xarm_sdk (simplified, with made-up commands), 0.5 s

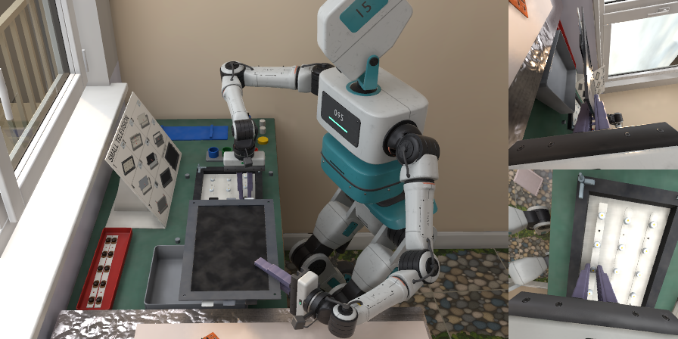R 391 -145 768, 0 1 -100, 90 -43 0, 16. L 545 279 897, 34 -94 0, 0 0 100, 7. Base. Camera 1020 1228 1949, -35 -73 -58, -90 44 -1
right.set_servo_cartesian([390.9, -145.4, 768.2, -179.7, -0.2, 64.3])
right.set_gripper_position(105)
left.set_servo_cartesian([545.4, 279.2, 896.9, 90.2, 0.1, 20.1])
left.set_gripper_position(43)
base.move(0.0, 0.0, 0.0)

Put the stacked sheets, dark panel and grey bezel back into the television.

right.set_servo_cartesian([391.2, -145.4, 761.1, -179.7, -0.3, 64.3])
right.set_gripper_position(0)
left.set_servo_cartesian([545.0, 278.9, 899.1, 88.8, 0.0, 20.1])
left.set_gripper_position(0)
